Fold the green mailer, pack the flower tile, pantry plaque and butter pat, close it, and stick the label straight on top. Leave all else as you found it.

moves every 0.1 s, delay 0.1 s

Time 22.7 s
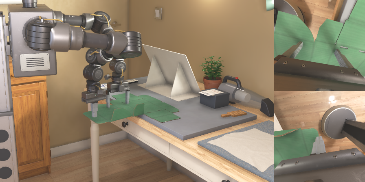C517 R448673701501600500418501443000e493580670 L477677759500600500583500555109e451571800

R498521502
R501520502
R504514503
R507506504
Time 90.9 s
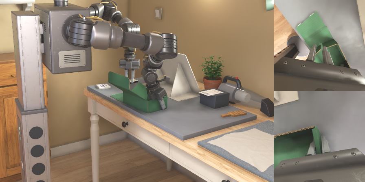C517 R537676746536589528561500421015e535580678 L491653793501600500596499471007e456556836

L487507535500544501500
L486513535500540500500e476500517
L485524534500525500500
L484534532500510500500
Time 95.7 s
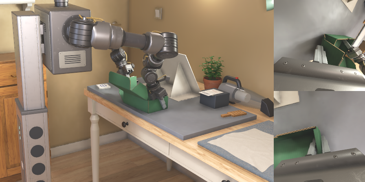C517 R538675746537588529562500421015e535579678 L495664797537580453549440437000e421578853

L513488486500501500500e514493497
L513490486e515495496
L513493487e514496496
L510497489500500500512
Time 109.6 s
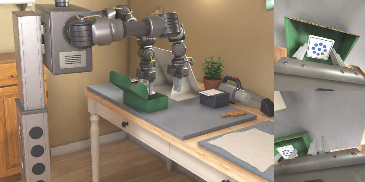C517 R554649735500600500561500421015e535558681 L514664761500600500562500421074e482566802

L500525500e501519495
L500520500
L499517499
L499513500500501500515
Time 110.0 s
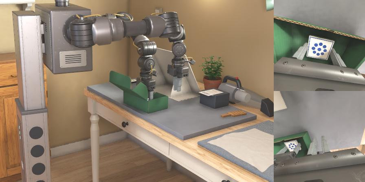C517 R554648735500600500561500421015e535557681 L514675761500600500562500421074e482573800

L500506500
L500501500500500500500
hold
hold
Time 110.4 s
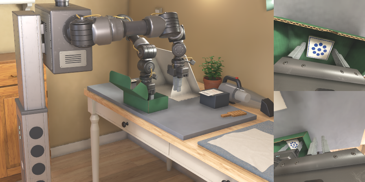C517 R554648735500600500561500421015e535557681 L514677761500600500561500421089e482574800

hold
R507499487 L500478500
R514499474 L500456501
R518499466 L500444503
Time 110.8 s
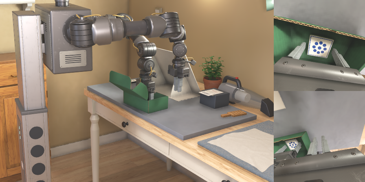C517 R557648730500600500561499421015e537557677 L514669761500600500561500421089e482568802

R515500469 L497449509500500500480
R510499480 L493464527
L490482544e480481534
L487494555
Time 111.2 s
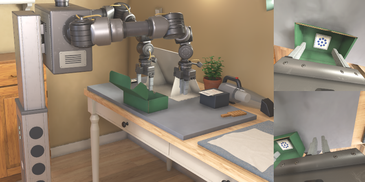C517 R561648721500600500561500421015e539556669 L512654770501600500561500421075e476557812

R500500502 L487498556500501501500
L488500555
L488500554
L488500554500501500500
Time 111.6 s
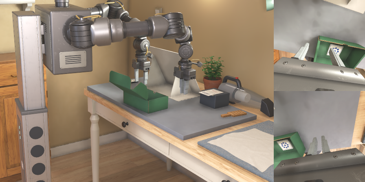C517 R561648721500600500561500421015e539557669 L507653793500600500560500420069e465555827

L487501554e473496526
L487504555
L488505554500501500500
L488507554
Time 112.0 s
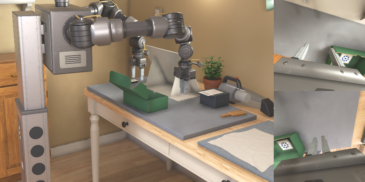C517 R561648722500600500561500421015e539557669 L502655816500600500559500419069e454554838

L488508553
L487509554
L487511554501501500500
L488511553
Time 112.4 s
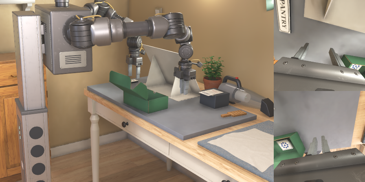C517 R561648722500600500561500421015e539557669 L497658838500600500558500419069e445557844

L489512553
L488512553500501500500e489515507
L488513552e491521505
L487513553
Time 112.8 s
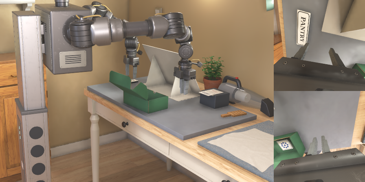C517 R561648721500600500561500421015e539556669 L492663859500600499557500418069e440563847

L489512549
L494506532
L498502511
hold
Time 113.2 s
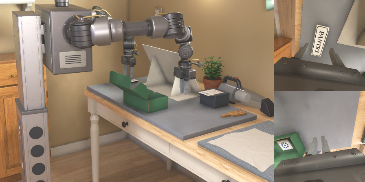C517 R561648722500600500561500421015e539557669 L489667873500600499557500418069e441567846

hold
hold
hold
L500512502
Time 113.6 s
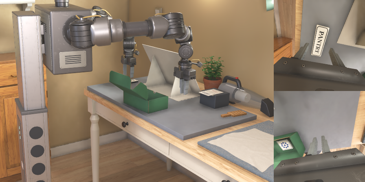C517 R561648722500600500561500421015e539557669 L489667873500600500557500418069e441567846

L500524502
L500529501
L501525501
L500515500
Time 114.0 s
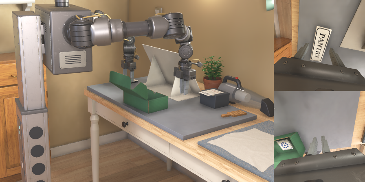C517 R561648722500600500561500421015e539557669 L489677874500600500557500418069e444575843

hold
hold
hold
hold
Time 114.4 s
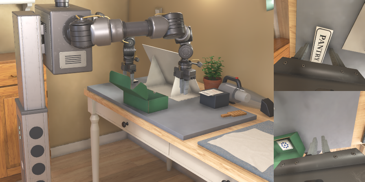C517 R561648721500600500561500421015e539557669 L489678873500600500557500418069e445576843

L500500501500500499460
L500500500500500499460
L499500500500500500460
hold
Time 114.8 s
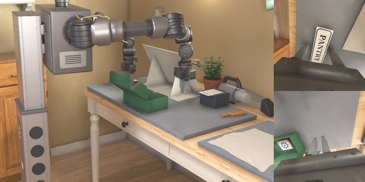C517 R561648722500600500561500421015e539557669 L489678874500600500557500418069e444576843

hold
hold
L500499500500500500460
L500499500500500500460
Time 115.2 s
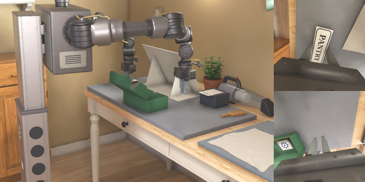C517 R561648722500600500561500421015e539557669 L489678874500600500557500418044e444576843

L500500500500500500490
L500500500500500500490
L500500500500500500490
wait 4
L499478493
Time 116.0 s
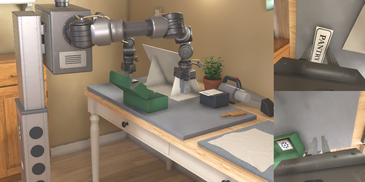C517 R561648722500600500561500421015e539557669 L489678874500600500557500418044e444576843

L497459484500501500500
L494458467500507500500
L490473452500514500500
L489483443500519500500
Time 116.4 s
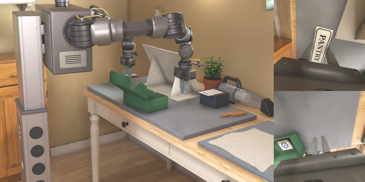C517 R561648722500600500561500421015e539557669 L487665862501600501549500413044e435564849

L489486443499521500500e487482505
L489487442499522501500
L490487442499522501500
L491487441500522500500
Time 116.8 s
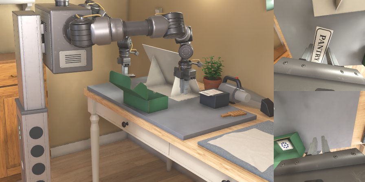C517 R561648722500600500561500421015e539556669 L483659839500600500521500402044e432558851

L493487441500522500500
L499489442499522500500
L505491441499522501500e531492484
L512493443499522501500e539493478
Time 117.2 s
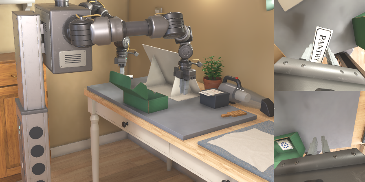C517 R561648722500600500561500421015e539557669 L482655815501600500490500400044e440555847

L519495444500522501500e544494473
L526496446500522500500e547497466
L530499448500522500500e546499463
L534498450499522500500e542499462
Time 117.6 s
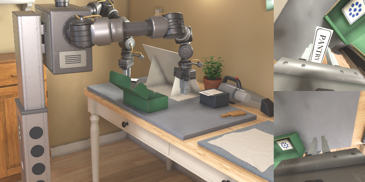C517 R561648722500600500561500421015e539557669 L491653793500600500460500408044e458553834

L535499451499521500500e541500457
L535500451500521499500
L534500452500522499500
L534500452500522500500
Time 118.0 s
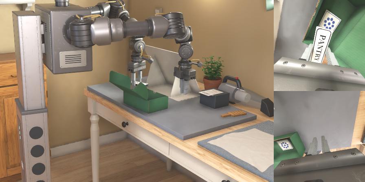C517 R561648722500600500561500421015e539557669 L505653773500600500434500425044e474554816

L533499455500520500500
L521499471500513499500
L508499489
hold
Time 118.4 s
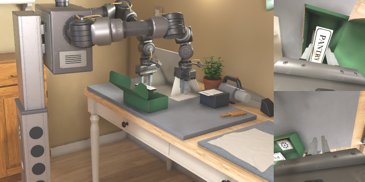C517 R562648721500600500561500421015e539557669 L515653760500600500421500439044e481554803

L499500502
hold
L501511498
L501531496500501500500
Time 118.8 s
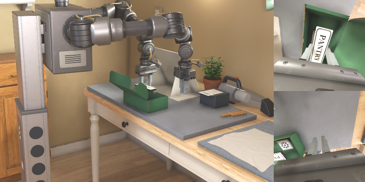C517 R561648722500600500561500421015e539556669 L514654761500600500421500439044e481555803

L501543497500502500500
L500541499500502500500
L500531500
L499524500500501500500
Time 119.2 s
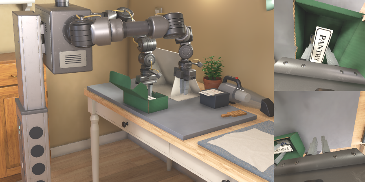C517 R561648722500600500561500421015e539556669 L515670760500600500419500441044e483567799

L500516500500501500515
L500508500
hold
hold
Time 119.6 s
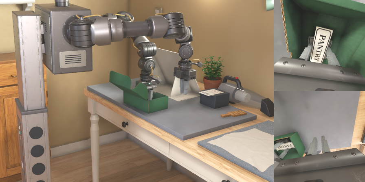C517 R561648721500600500561500421015e539556669 L515675760500600500419500441059e483570799

hold
hold
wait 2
R500481500 L500479500
R500461500e498469497 L500459500e499465507
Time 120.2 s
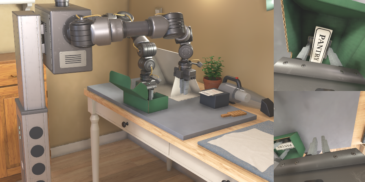C517 R561646722500600500561500421015e539555669 L515672760499600500419499441059e483568799

R499449500e495458497 L500447500e498458507
R498450500500500501500e493459498 L498450500
R499451500500500501500e491460499 L499468500
R501452500e489460500 L500488500
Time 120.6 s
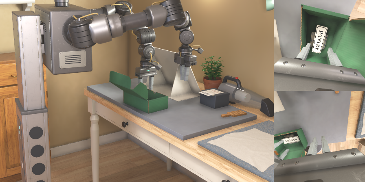C517 R561625722500600500561500421015e537538668 L515653760500600500419500441059e482554802

R500452500e487462501
R500451500e485462502
R499451500e485466503 L500500500
R499453500e484468504
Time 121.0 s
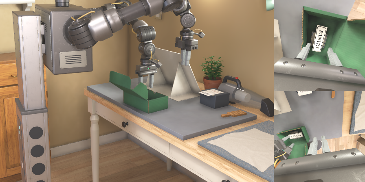C517 R561606722500600500561500421015e531523668 L515653760500600500419500441059e482553802

R500470500e489480503
Re494491502
hold
R501501500
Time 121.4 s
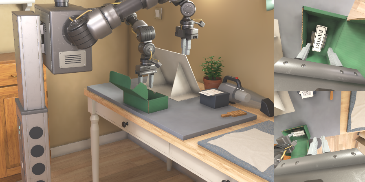C517 R561598722500600500561500421015e528518669 L515653760500600500419500441059e482554802

hold
B502500504
B507500515
B515500532
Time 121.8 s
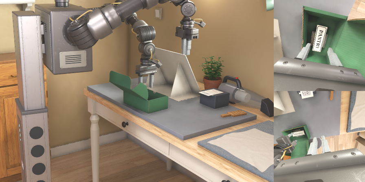C517 R562598723500600500562500422015e529518671 L515653761500600500420500441059e481554803

R501502503 L501501502 B523501550
R502502505 L501502504 B529502565
R500501506 B533503575
B535503577
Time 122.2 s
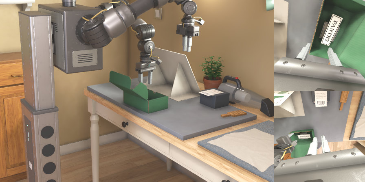C517 R566599754499600500574501433015e541518697 L513653784500600500430500428059e473554819

L498499501 B534503573
B531502567
B526502558
L500500498 B520502543
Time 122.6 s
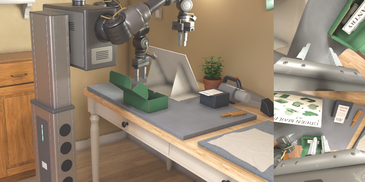C517 R563599789499600500585500448015e550518728 L506653809500600499445499417059e460553836

R500499498 B512501526
R500499497 L500499498 B505501509
R501499495 L501498497 B503501500
L501498496 B503501498
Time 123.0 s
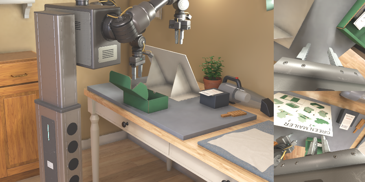C517 R561598798500600500588500452015e552518737 L503653815500600499449499414059e456554840

hold
R500501502
hold
hold
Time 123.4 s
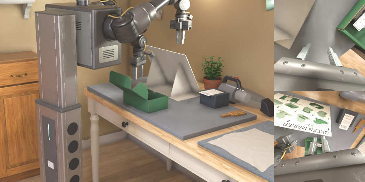C517 R562599798500600500588500452015e552518737 L504654815500600499449499414059e457554840

hold
hold
hold
hold
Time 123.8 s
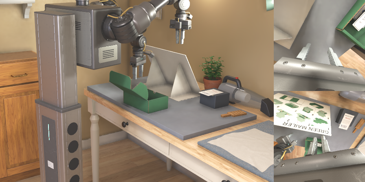C517 R562598798500600500588500452015e552518736 L504653814500600500449500414059e457554840

hold
hold
R513505486500503500540 B500500500
R527512473500506500540
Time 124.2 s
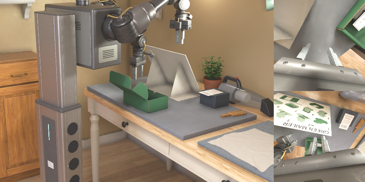C517 R563599796500600500587500451015e553518735 L504653814500600500449500414059e457554840

R535523465500508500540
R535530465500508500540
R533535466500508500540
R532535468500508500500
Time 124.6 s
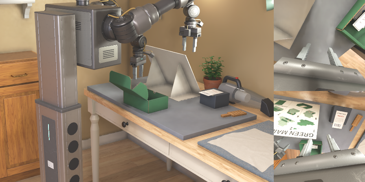C517 R577610782499600500581500441063e565524723 L504653814500600500449500414059e457554840

R531535468500508500500
R535540465499509499500
R536542468499508499500
R536537468500508499500
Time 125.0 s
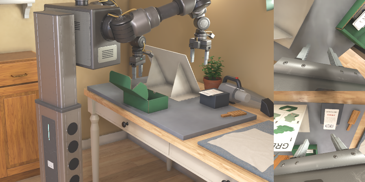C517 R591625769499600500574501432075e574534713 L504653814500600500449500414059e457554840

R532534468500508499500e515527477
R530533466500508499500e514530478
R531533467500508499500e512531479
R533535468500508499500e510531480
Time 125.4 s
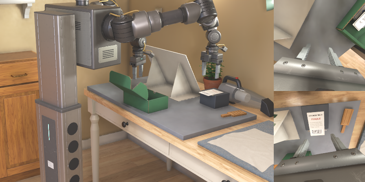C517 R604639755500600500566500425075e579546704 L504653814500600500449500414059e457554840

R533537468500508500500e507527485
R533536467500508500500e506531486
R532534467500508499500
R531534467500508499500
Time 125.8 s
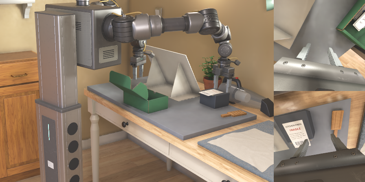C517 R617654742500600500556500417075e582559699 L504653814500600500449500414059e457554840

R532535468500507499500
R531534469500507499500
R519521481
R507507493
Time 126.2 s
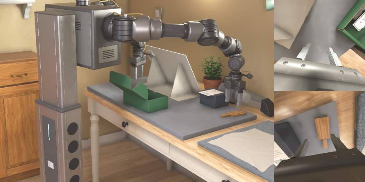C517 R629667730500600500549500413075e581569699 L504653814500600500449500414059e457554840

hold
R499498501500501500500
hold
hold
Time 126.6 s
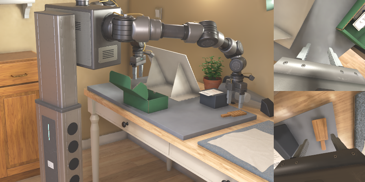C517 R629666730500600500548500412075e581569700 L504653814500600500449500414059e457554840

hold
R502512497500502500500
R504523495501504500500
R503529495
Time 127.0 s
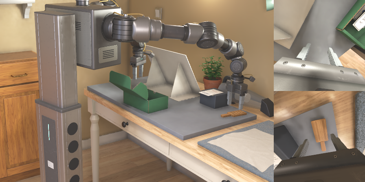C517 R630671729500600500546500411075e581574701 L504653814500600500449500414059e457554840

R502525498
R501516500
R500506501
hold
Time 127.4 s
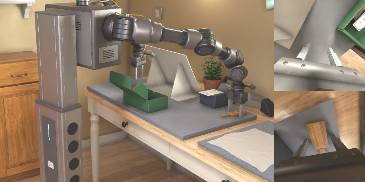C517 R630678729500600501545501411075e579580704 L504653814500600500449500414059e457554840

hold
hold
hold
R500500500500500500460
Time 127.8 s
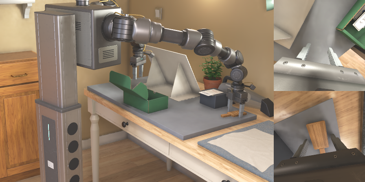C517 R630678729500600501545501411075e579580704 L504653814500600500449500414059e457554840

R500500500500500500460
R500500500500500500460
R500500500500500500460
R499499500500500500460
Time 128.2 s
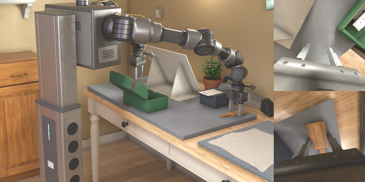C517 R630678729500600500545501411052e579580704 L504653814500600500449500414059e457554840

R499499500500500500490
R500500500500500500490
R500500500500500500490
hold
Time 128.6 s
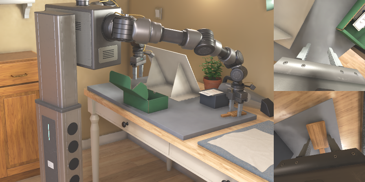C517 R630678729500600500545500411051e579580704 L504653814500600500449500414059e457554840

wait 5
R500499500
hold
hold
hold
R500478500
R500460500
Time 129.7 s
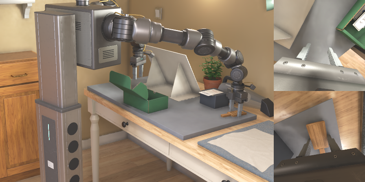C517 R630676729500600500545500411051e580577703 L504653814500600500449500414059e457554840

R499464500
R498485499
hold
hold
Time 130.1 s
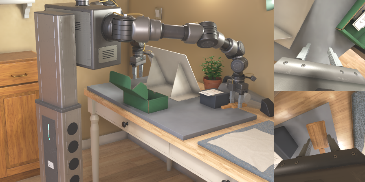C517 R630666729500600501545501411051e581570699 L504653814500600500449500414059e457554840

hold
hold
B499500499
B493500489
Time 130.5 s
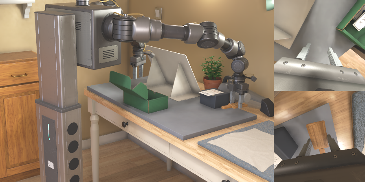C517 R630667728500600500545500411051e581570699 L504653814500600500449500414059e457554840

B482500472
R499499496 L500499497 B472501455
R498498493 B469501449
R498497494501501499500 B473501456
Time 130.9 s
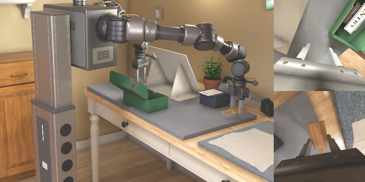C517 R624667699500600500535500406051e572570675 L508654799500600499440499420059e464554829

B482500473
R501501507499500500500 B491500486
L502504508 B493500482
B489500466
